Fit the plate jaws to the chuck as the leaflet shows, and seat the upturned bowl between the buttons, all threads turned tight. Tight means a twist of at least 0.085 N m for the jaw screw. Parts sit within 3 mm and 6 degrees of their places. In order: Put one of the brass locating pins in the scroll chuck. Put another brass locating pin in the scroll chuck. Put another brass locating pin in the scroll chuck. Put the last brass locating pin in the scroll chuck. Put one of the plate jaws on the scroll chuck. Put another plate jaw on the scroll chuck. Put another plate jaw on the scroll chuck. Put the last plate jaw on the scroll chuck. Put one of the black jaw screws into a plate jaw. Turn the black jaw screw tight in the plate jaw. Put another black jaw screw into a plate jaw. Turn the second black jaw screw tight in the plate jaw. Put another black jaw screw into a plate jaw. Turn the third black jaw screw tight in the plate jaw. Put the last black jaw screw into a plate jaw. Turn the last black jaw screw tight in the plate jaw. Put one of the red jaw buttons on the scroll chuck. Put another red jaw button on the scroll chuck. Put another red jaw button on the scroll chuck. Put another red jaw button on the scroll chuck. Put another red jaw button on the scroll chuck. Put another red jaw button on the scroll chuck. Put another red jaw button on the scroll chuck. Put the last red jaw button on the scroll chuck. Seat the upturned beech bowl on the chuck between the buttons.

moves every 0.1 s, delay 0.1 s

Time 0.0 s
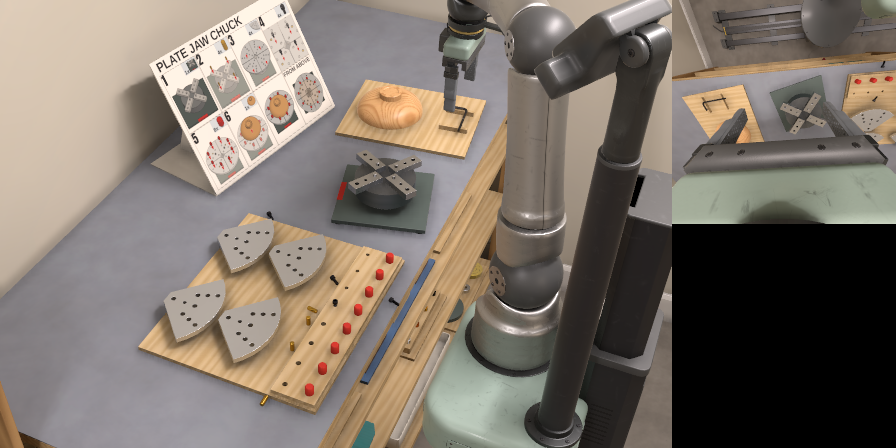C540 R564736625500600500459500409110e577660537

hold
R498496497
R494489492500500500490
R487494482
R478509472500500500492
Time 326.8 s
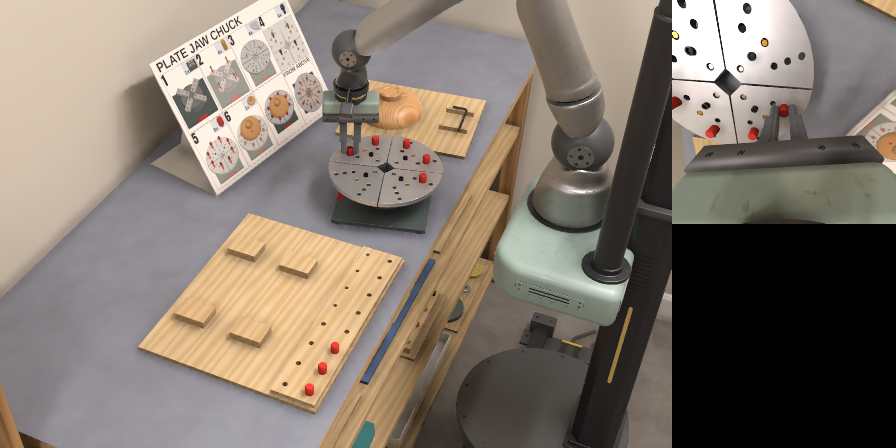C540 R512778636500600500400500501013e584666620

hold
hold
hold
hold
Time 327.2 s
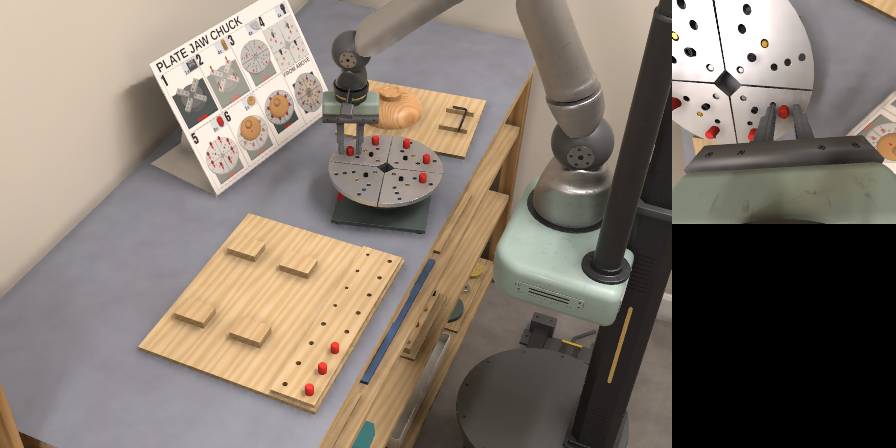C540 R512778636500600500400500501024e584666620

hold
R500488500
R500478497
R499476482
R498481466
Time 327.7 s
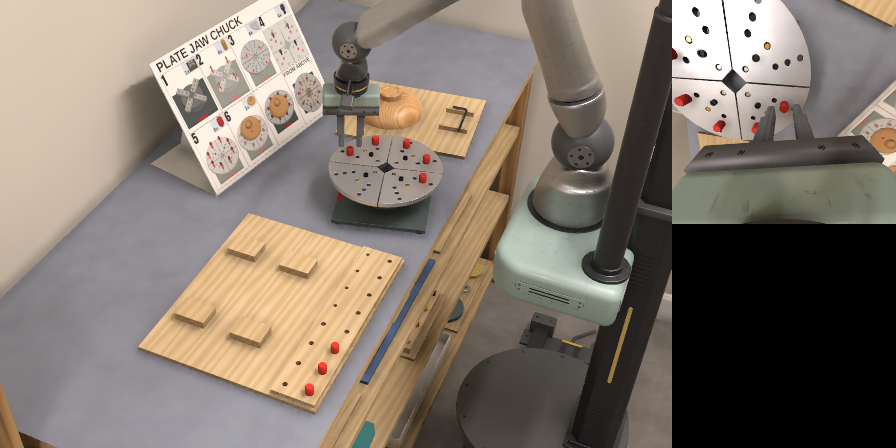C540 R512772634500600500400500501024e587665619

R497491456
R497501452
R497506450
R498507450
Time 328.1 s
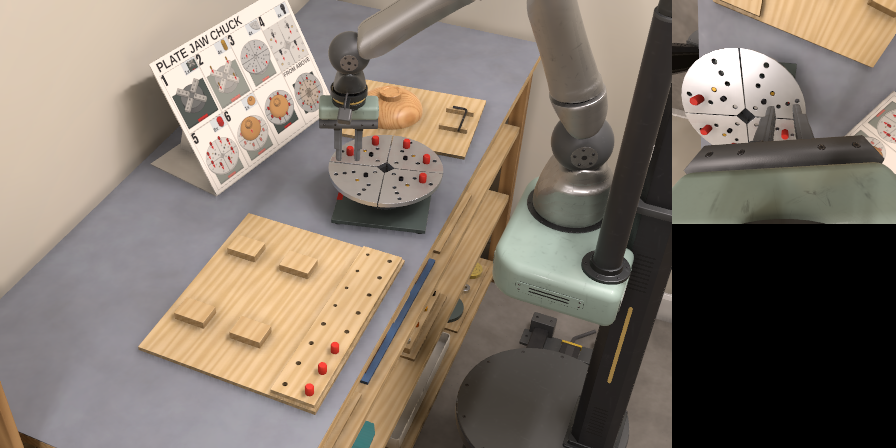C540 R511769615500600500400500501024e589664614

R497507450
R497506450
R497506450
R497506450
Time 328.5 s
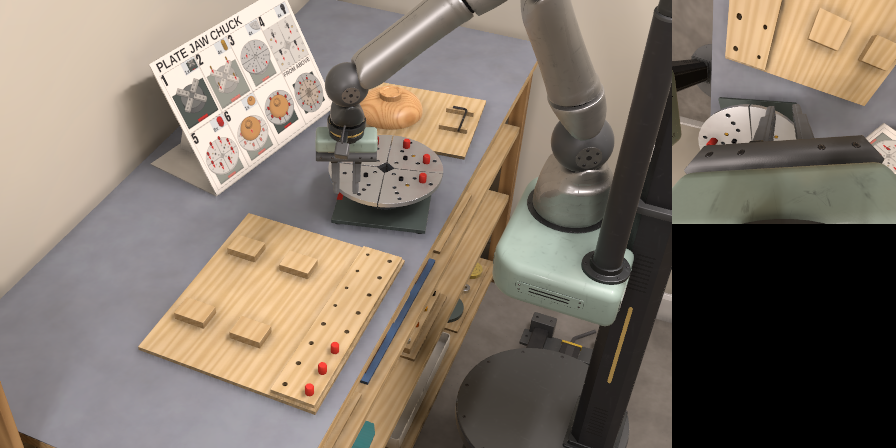C540 R509772590500600500400500501024e584666607

R497506450
R497506450
R497506450
R497506450
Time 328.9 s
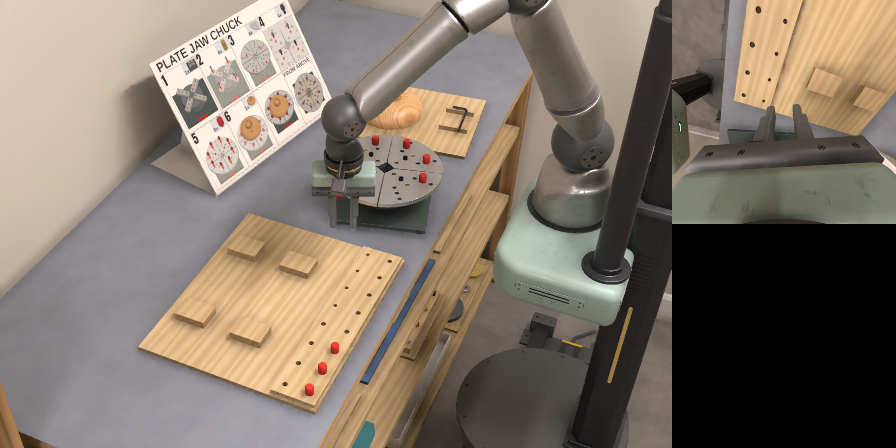C540 R508774570500600500400500501024e580668601

R497506450e484512483
R497506450500500500503
R497506450
R498506449
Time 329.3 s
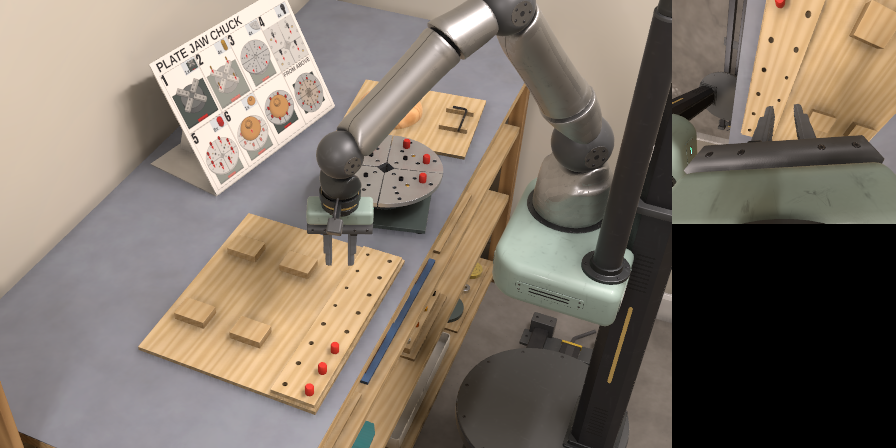C540 R507777548500600500400500501027e573673593

R497507450
R497507451
R498510453
R498514457
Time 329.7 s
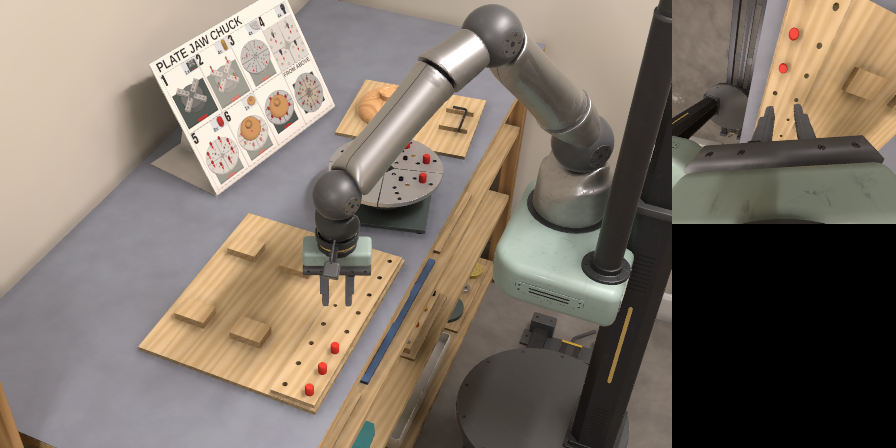C540 R505781524500600501400500501027e566683578

R498518472
R499518488
R499511497
R500504500
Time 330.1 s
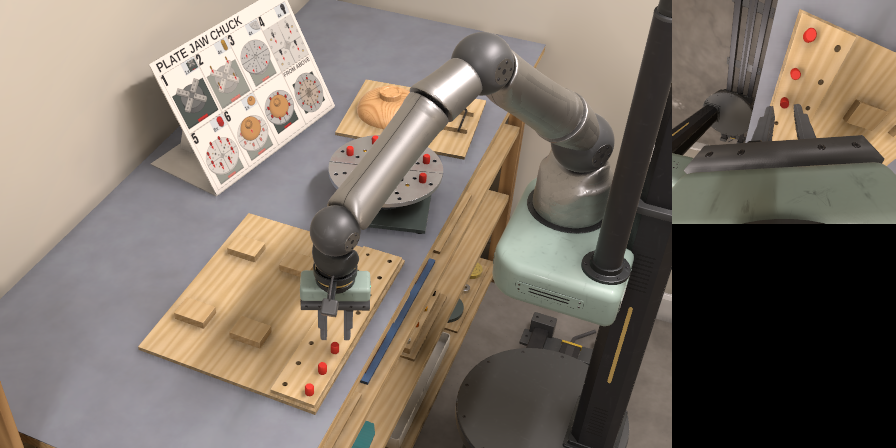C540 R505788516500600500400500501027e563689572

hold
hold
hold
R499507500
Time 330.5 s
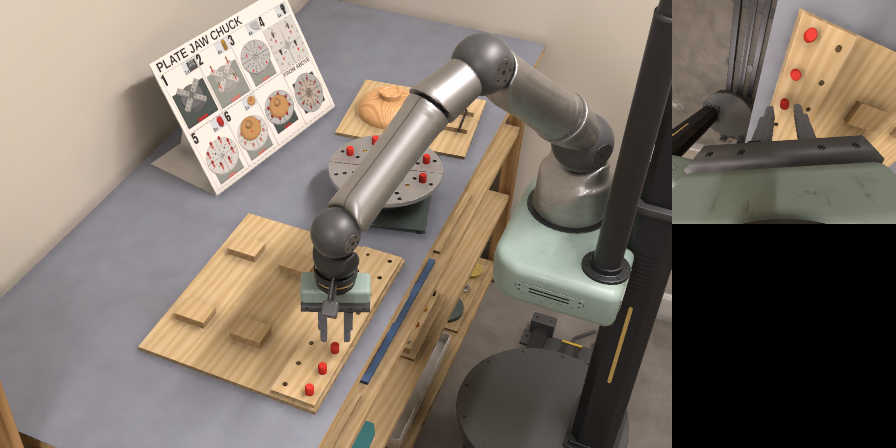C540 R505788516500600500400500501027e563689572

R499515501
R500517501
R500513501
R500507500
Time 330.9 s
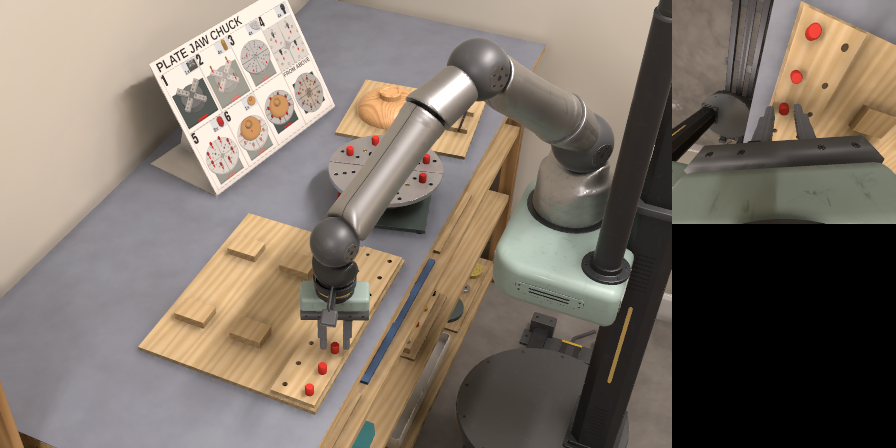C540 R505793516500600500400500501027e562691571

hold
hold
R500500500500500500473
hold
hold
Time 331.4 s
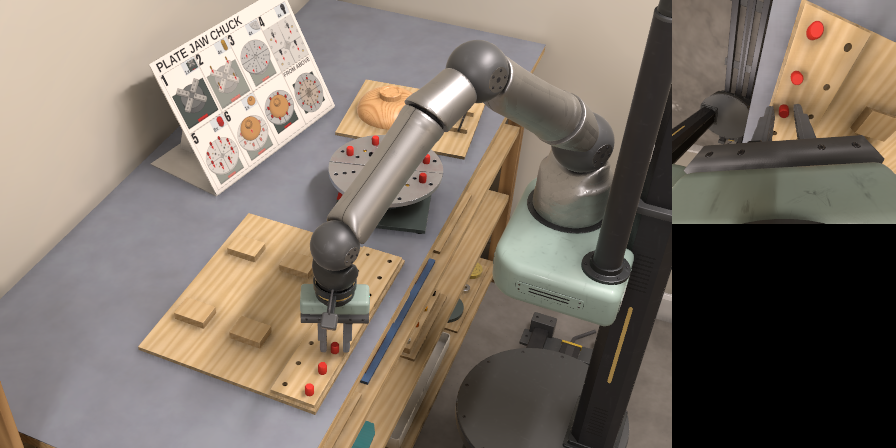C540 R505795516500600500400500501014e561692571

hold
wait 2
R500488501
R501476505
R507474520
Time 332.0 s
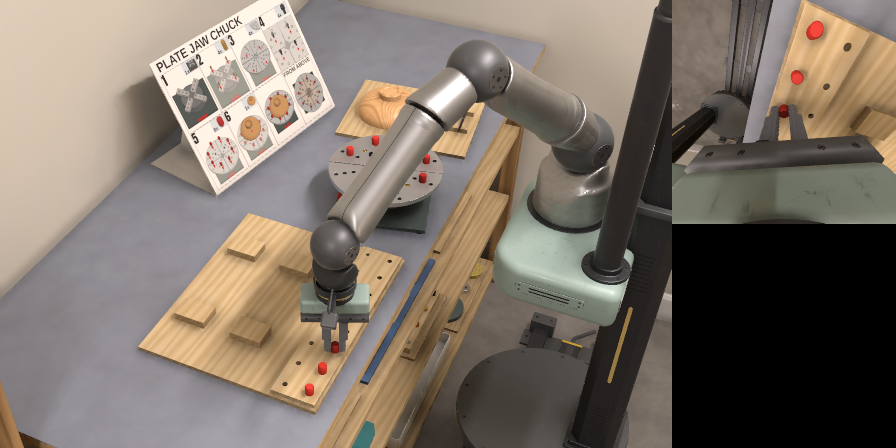C540 R505791516500600500400500501013e563689572

R513478536
R516482546
R516486549e520473533
R516488549
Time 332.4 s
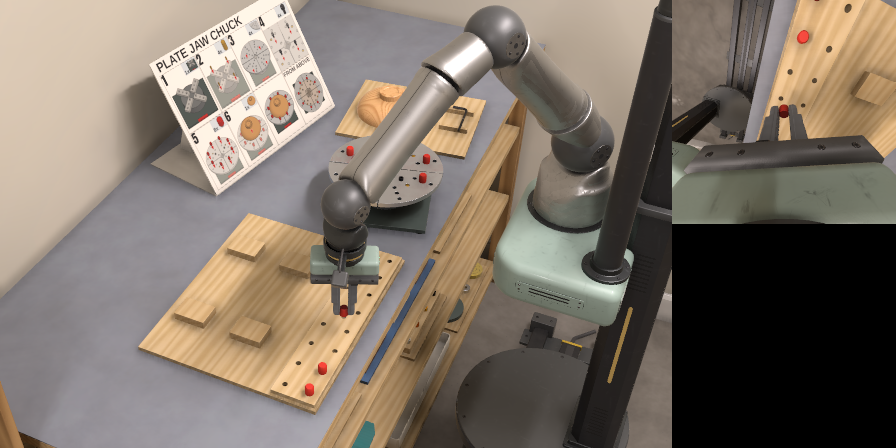C540 R510782533500600500400500501013e572677585

R517488549
R517488549
R517489549
R516488549
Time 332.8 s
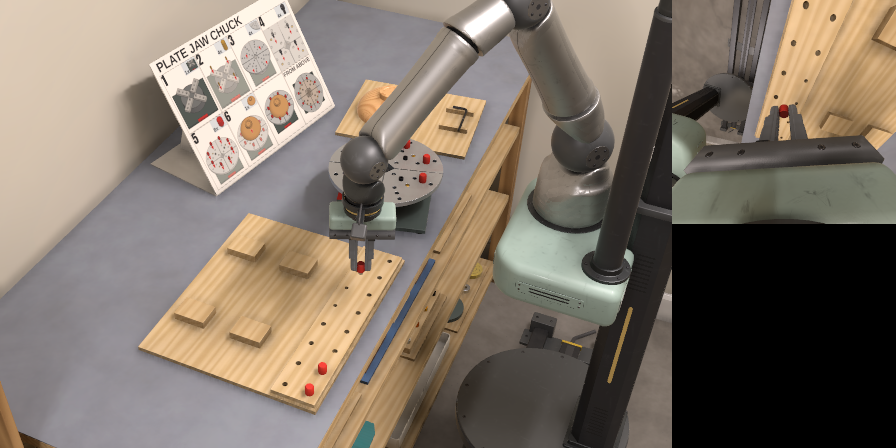C540 R517777552500600500400500501013e580669594

R516488549
R517488550
R517488550
R517488549
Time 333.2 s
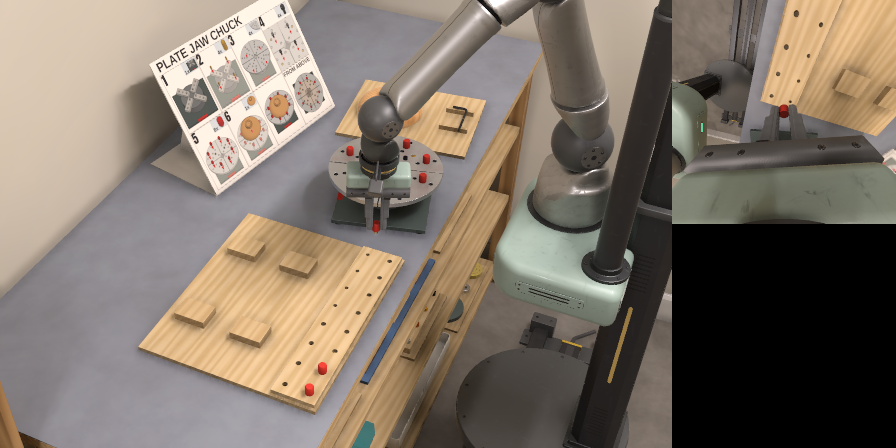C540 R525772576500600500400500501013e597661605

R516489549
R516493548
R515499544
R510509529
